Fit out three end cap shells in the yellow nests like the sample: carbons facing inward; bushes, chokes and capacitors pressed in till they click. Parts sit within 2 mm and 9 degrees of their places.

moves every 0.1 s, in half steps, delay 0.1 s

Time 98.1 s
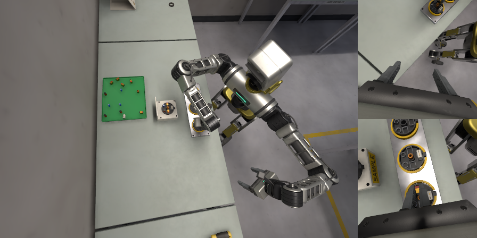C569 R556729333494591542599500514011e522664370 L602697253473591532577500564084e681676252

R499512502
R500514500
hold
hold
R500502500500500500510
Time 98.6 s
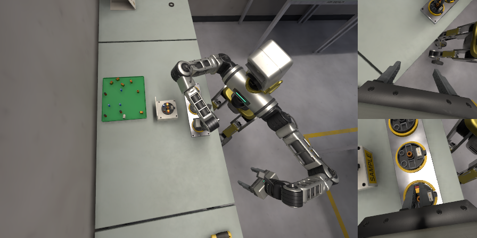C569 R556731333494591542599500514011e522665370 L602697253473591532577500564084e681676252

R500500500500500500507
hold
hold
hold
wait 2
R500484500
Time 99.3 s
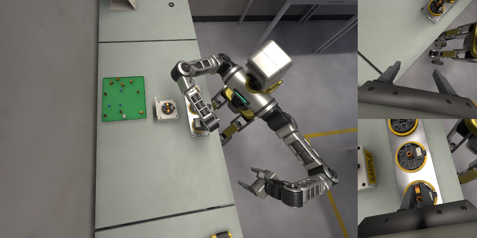C569 R556731333494591542599500514018e522665370 L602697253473591532577500564084e681676252

R497466503500502500500
R482448517500514500500
R466438535498530499511e480468565
R446454561498550499500e467476599
R428478576498564499500e461496624
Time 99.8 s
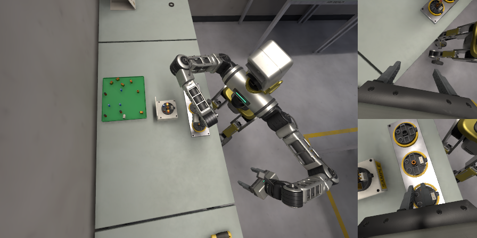C569 R551719339501591541600500497029e518659384 L602697253473591532577500564084e681675252

R420494582498570499500e467512634
R418500581497572501500e479520634
R417500577499572502500e492524627
R414500574499572502500e503528618
R409500570499572504500e512530609
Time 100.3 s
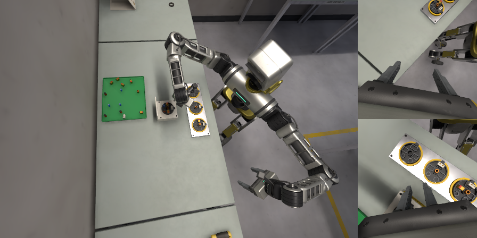C569 R529718361526592529576499435029e514665421 L602697253473591532577500564084e681676252

R405500569499574504500e517532593
R403502564499574502500e519528575
R400502559501574504500
R395500555503574505500
R390500550501576504500
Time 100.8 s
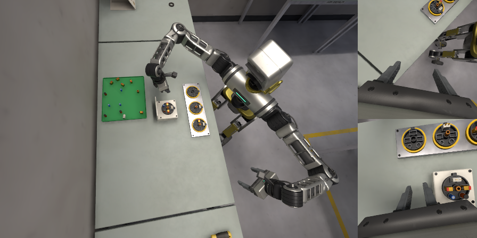C569 R502718380536593504514499401029e518672440 L602697253473591532577500564084e681676252

R388502545501576504500
R385500540503576505500
R382500535503576505500
R382502530503576505500e484488464
R385510527503572503500
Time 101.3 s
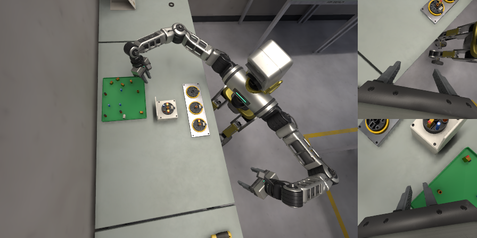C569 R471718392528594481443500418029e517673438 L602697253473591532577500564084e681676252

R390520522503566503500
R418538514503550503500
R448550507503532505500
R472544502503516505500
R488528498
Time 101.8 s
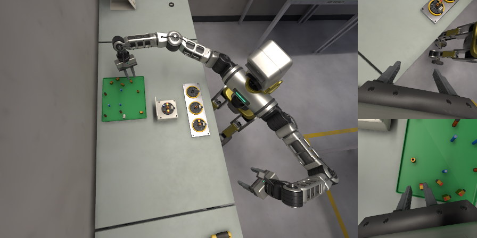C569 R450727398515595472412500453029e512677427 L602697253473591532577500564084e681676252

R497512497500500500500
R499504497500500500500
hold
R500500500
R500502500
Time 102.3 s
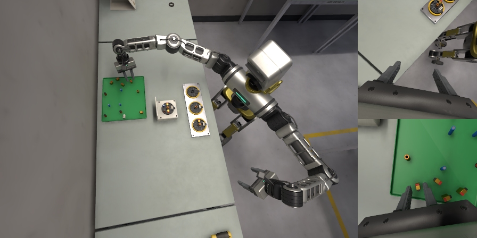C569 R449730397514595473411500454029e512678426 L602697253473591532577500564084e681676252

R501510498500502500500
R501518496500506500500
R501520496
R503516497
R503510497
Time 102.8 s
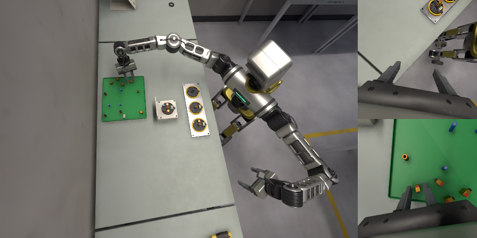C569 R449734396514595472410500456029e512679428 L602697253473591532577500564084e681676252

R501506498
hold
hold
R500500500500500500471
hold
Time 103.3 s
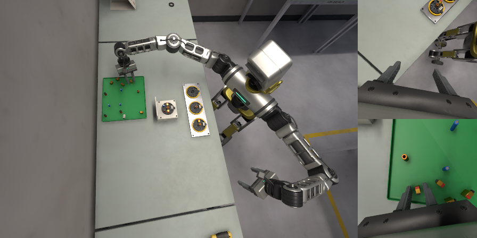C569 R449734396514595472410500456027e512679428 L602697253473591532577500564084e681676252

hold
hold
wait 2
R500484500
R503464499500498500500
R514436494500490500500
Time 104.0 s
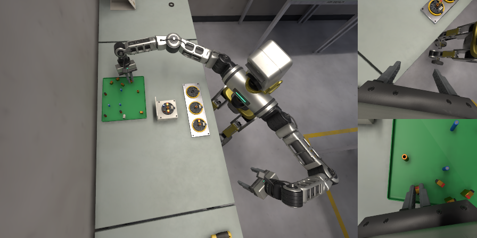C569 R449732396514595472410500456011e512678428 L602697253473591532577500564084e681676252

R533420489500476500500
R563430480500450500500
R591454472500428500500e518476537
R604480468501418498500e517484534
R607494466501414498500
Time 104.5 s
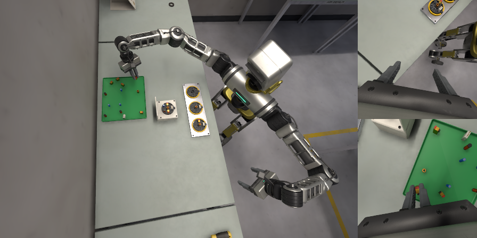C569 R465716390523595481437499422011e516671435 L602697253473591532577500564084e681675252

R607500466501414498500
R609502467499414497500
R607502464499414497500
R607500464501416498500e500488494
R609500465501416498500e498482485
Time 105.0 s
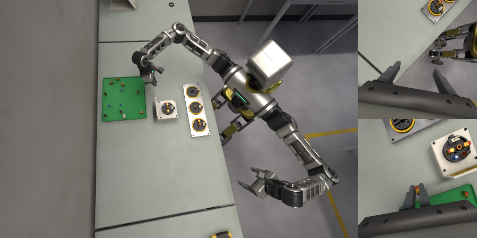C569 R495716381530595504514500401011e518670438 L602697253473591532577500564084e681675252

R607500466501414498500e494484477
R607502464501414498500e491482468
R609502465501416498500e491474455
R609502465501416496500e490472445
R607500464499414496500e492468431
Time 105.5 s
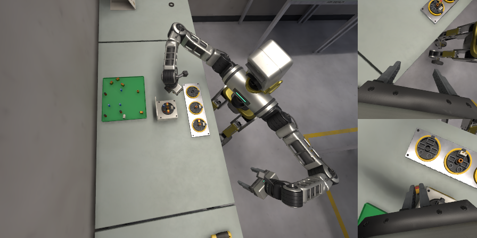C569 R524715371516595526582501442011e516664427 L602697253473591532577500564084e681676252

R605504466499416497500e495466421
R601510466499422497500e498470411
R582526473501438496500e498484418
R558542482501456498500
R532540491499476497500
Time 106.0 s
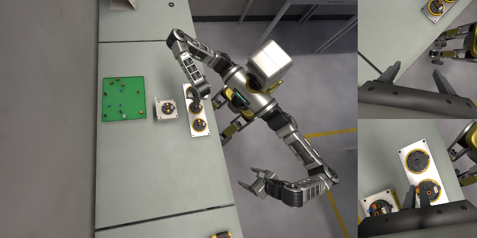C569 R549719363497595531600501508011e515658406 L602697253473591532577500564084e681676252

R512528495
R503516499
hold
hold
hold
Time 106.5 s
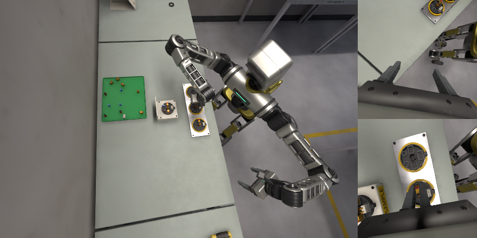C569 R552725362495595530599500515011e514660404 L602697253473591532577500564084e681676252

R502506501
R502514501
R500520500
R500522500
R500520500
R500516500500502500500
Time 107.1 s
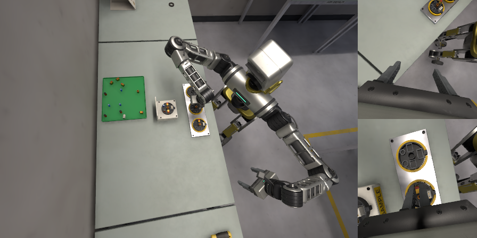C569 R552729362496595531599500515011e513662403 L602697253473591532577500564084e681676252

R500512500
R500510500
R500506500
hold
hold
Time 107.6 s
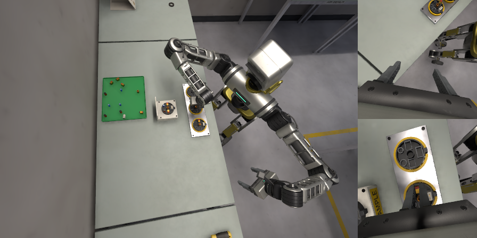C569 R552731362496595531599500514011e513663402 L602697253473591532577500564084e681675252

R500502500500500500510
R500500500500500500507e502494501
Re502494501
hold
hold
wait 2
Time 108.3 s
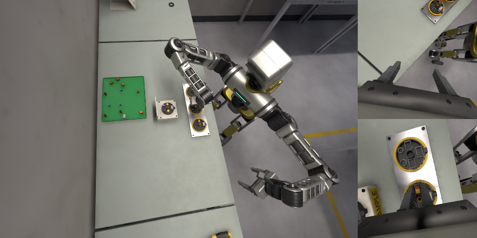C569 R552732362496595531599500514018e513663402 L602697253473591532577500564084e681675252

hold
R500484500
R496466501500502500500
R479446506500520500500
R458434512502540501511
R435452520503562499500e506498575
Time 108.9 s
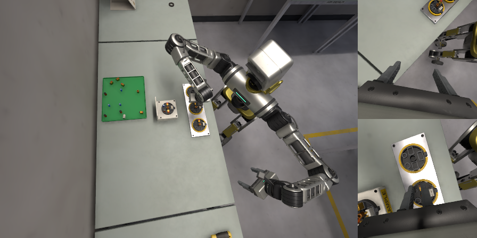C569 R547720364500595531600500499020e514660410 L602697253473591532577500564084e681675252

R421478524503578499500e504514581
R414494526503582499500e504524575
R414500526504584499500e505528564
R414502526504584499500e507528557
R413502525502584501500e509524551
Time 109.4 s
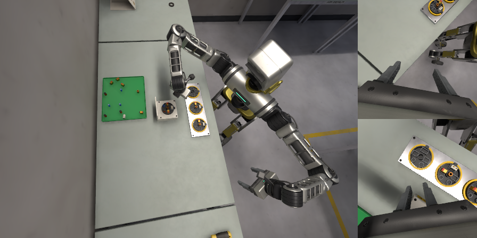C569 R524718371525594523570499428029e516666430 L602697253473591532577500564084e681676252

R413500525502584501500e509522545
R414500526503584499500e510520536
R414502526503584499500e511516533
R414502526501582498500
R414500526501582498500
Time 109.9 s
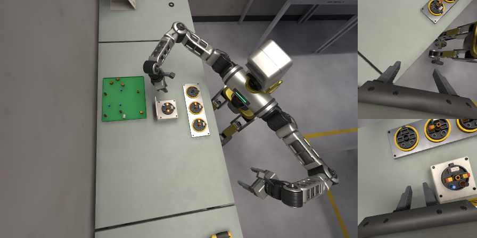C569 R500717378536593498496500400029e519671440 L602697253473591532577500564084e681676252

R415502524501584498500
R413502523500584500500
R414502526500584500500
R415500524498584499500e503502509
R413500523498582499500
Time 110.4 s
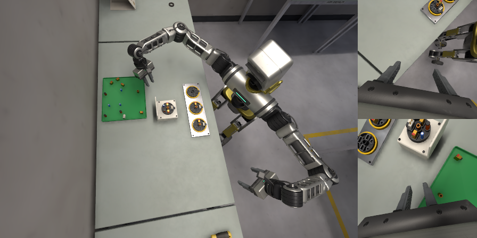C569 R477718385526592471424501435029e520674444 L602697253473591532577500564084e681676252

R413500523498582499500
R415500524497584501500
R415500524499584502500
R414500526499584502500
R413500523497584501500
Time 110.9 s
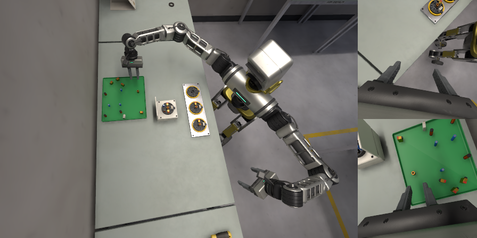C569 R453718393497592460400501509029e520675444 L602697253473591532577500564084e681675252

R413502523497582501500
R416508522499580502500
R421518519499578502500
R438536516499562504500
R457550510501542504500
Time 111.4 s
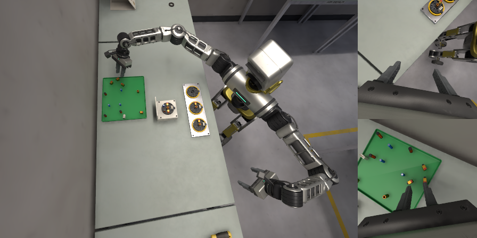C569 R431722399470591471432501573029e517675438 L602697253473591532577500564084e681675252

R478546504501522503500
R492532500
R498514499500500500500
R501504498
hold
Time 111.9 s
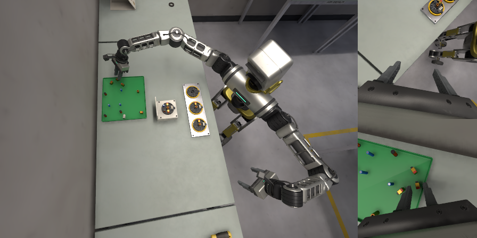C569 R428729400466591474440500580029e515677436 L602697253473591532577500564084e681675252

hold
R498508499
R496518499500502500500
R495520496
R494516494
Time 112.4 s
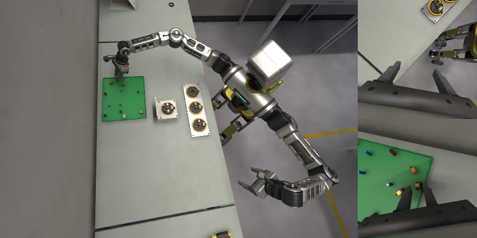C569 R428732400466591475440500580029e515678435 L602697253473591532577500564084e681675252

R495510496
R498506499
hold
hold
R500500500500500500471
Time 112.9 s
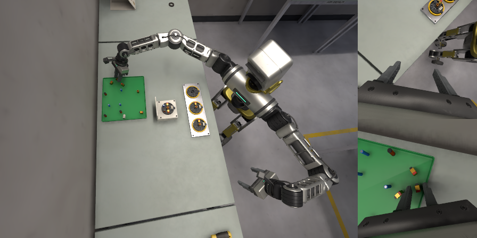C569 R427734399466591475440500580029e514679434 L602697253473591532577500564084e681675252

hold
hold
hold
hold
hold
R500484500
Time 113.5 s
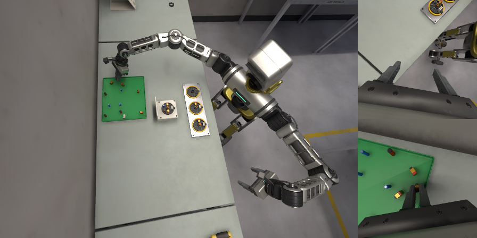C569 R427734399466591475440500580011e514679434 L602697253473591532577500564084e681675252

R503464499
R510434495500498500500
R521410488500494500500
R546402472500490500500
R569410459500484500500
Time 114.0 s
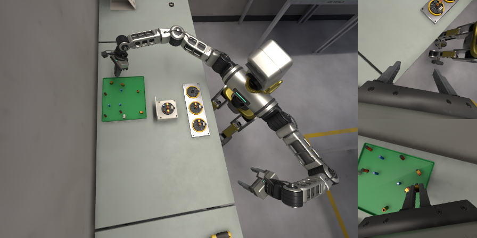C569 R433715396467591473437500578011e517673438 L602697253473591532577500564084e681675252

R587428450500480500500
R598448442501476498500
R605466438501474498500
R610478436499474497500
R611490434499474497500
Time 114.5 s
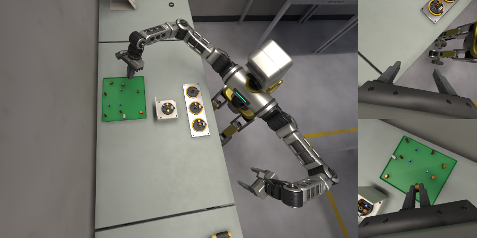C569 R459701380473590467422499562011e523672447 L602697253473591532577500564084e681675252

R611498432501474498500
R613502433501474498500e505492504
R613502434499474497500
R613502434499474497500
R611502432501474498500
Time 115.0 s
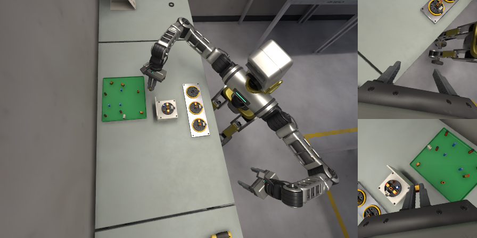C569 R490701362482591462409499541011e524671448 L602697253473591532577500564084e681676252

R614502431501472498500
R613502433499472497500e492466466
R613502434499474497500e492458458
R613500433499474497500e491454447
R613504433499474497500
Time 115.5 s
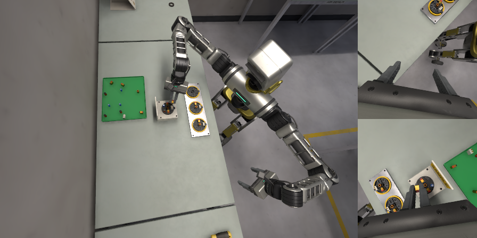C569 R520701343492591459402499518011e521660437 L602697253473591532577500564084e681675252

R611508434498474499500
R611520434501474498500
R608534435501474498500e497462409
R598552442499476497500e501472410
R584568451499480497500
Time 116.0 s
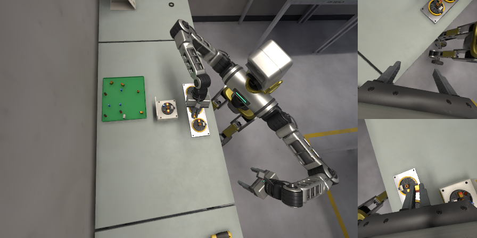C569 R549708325502591458400499494011e520650414 L602697253473591532577500564084e681676252

R561574465499486497500
R538570478499492497500
R518552489
R506532495
R502516501500498500500
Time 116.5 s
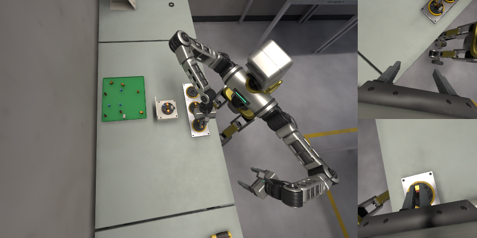C569 R558724320505591458401500487011e518652401 L602697253473591532577500564084e681676252

hold
hold
hold
R498506499
R498514499
R498520499
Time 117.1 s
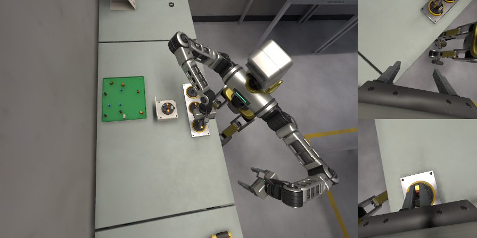C569 R558726320506591458401500486011e518653400 L602697253473591532577500564084e681676252

R500522500
R500520500
R500516500
R500512500
R500514500
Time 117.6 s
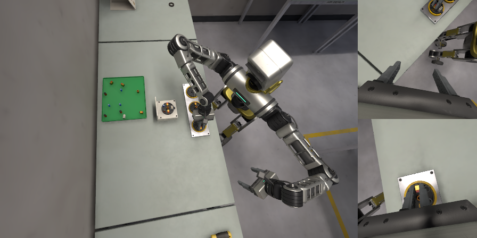C569 R558730320506590458401500486011e517654399 L602697253473591532577500564084e681676252

R500514500
hold
hold
hold
R501502498500500500510
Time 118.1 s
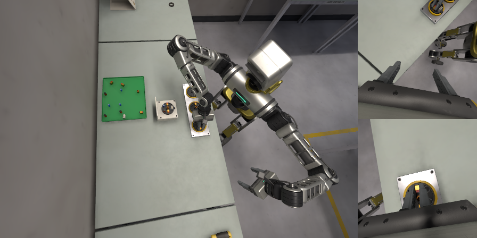C569 R558731320506591458401500486011e517655398 L602697253473591532577500564084e681676252

R501502498500500500507
R500500500
hold
hold
hold
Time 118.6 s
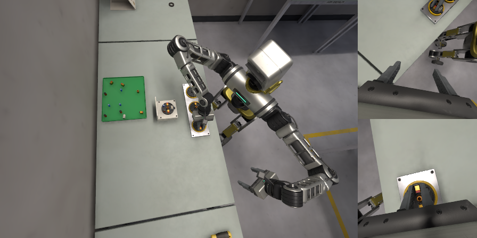C569 R558731320506591458401500486018e517655398 L602697253473591532577500564084e681676252

R500484500e506488506
R496464499500502500500e508480513
R479440487500510500500e509478518
R456428474503520499511e512476516
R426438462503534499500
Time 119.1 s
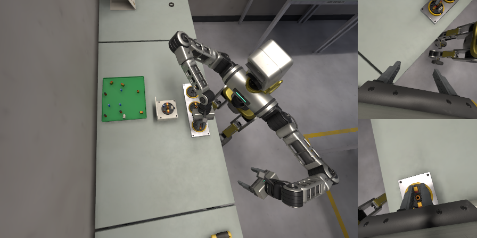C569 R553719317503591458400500494029e519650401 L602697253473591532577500564084e681676252

R403456455502546501500
R387478459504554499500
R379492465504558499500
R375500478504560499500
R374502494504562499500e504498480
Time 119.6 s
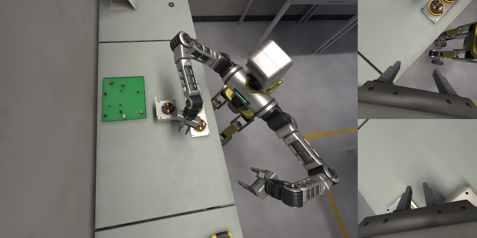C569 R522713308484593465410501544029e520650397 L602697253473591532577500564084e681676252

R374502515504564499500
R379500533503566499500
R385502552503566499500
R393502567503566499500
R402502580503564497500e487516529
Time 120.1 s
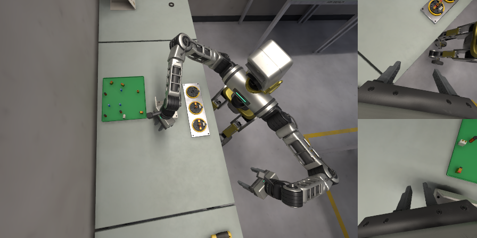C569 R490713319470594483453501588029e519651398 L602697253473591532577500564084e681676252

R411508590503560497500e480530538
R425526592503556497500e479536542
R438544585501548498500e482534538
R457556564501534498500e482540530
R475560540500522500500e484540518
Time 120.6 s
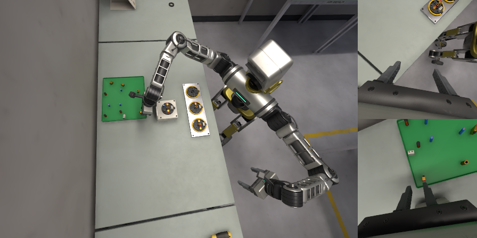C569 R471722342469595499499500600029e514660409 L602697253473591532577500564084e681676252

R488548519502512501500
R496530505
R500514500
hold
hold
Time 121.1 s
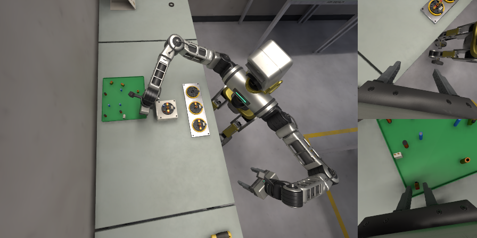C569 R470730344469595502505500600029e512664409 L602697253473591532577500564084e681676252

hold
R496510499498498499500
R492518498498496499500
R492520498
R496518499
R498512499
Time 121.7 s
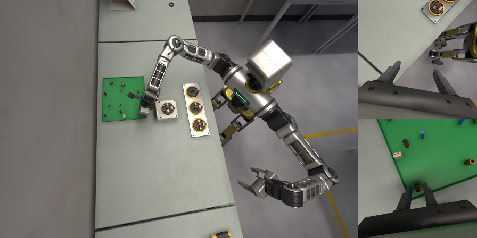C569 R468733344469595501503500600029e512666409 L602697253473591532577500564084e681676252

R497506501
hold
hold
R500500500500500500471
hold
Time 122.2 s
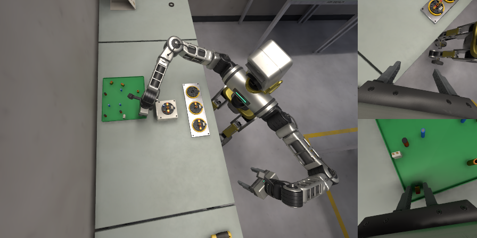C569 R468734344469595501503500600024e512667409 L602697253473591532577500564084e681676252

hold
hold
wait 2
R500484500
R501464496500498500500
R510440482500486500500
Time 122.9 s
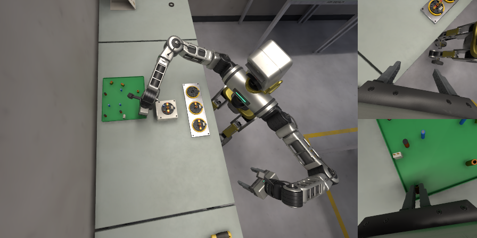C569 R468731344469595500502500600011e512665409 L602697253473591532577500564084e681676252

R520424464502468501500
R538436439502444501500
R555460417500426500500
R567482414498418499500
R574494418498416499500e501500475
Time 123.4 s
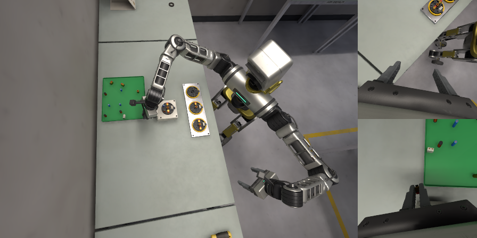C569 R480717326474595485449500586011e513662404 L602697253473591532577500564084e681676252

R579500426500414500500e501502471
R586500432500414500500e499508475
R589500444498416499500e498510479
R590500453498416499500
R595500465500416500500
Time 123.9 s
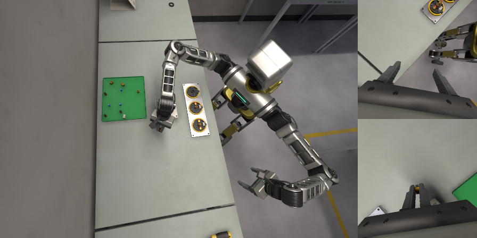C569 R503717308493595470402500521011e513663397 L602697253473591532577500564084e681676252

R595500477500416500500
R594500487500416500500
R590500499500416500500
R587500510501414498500
R584500520501414498500
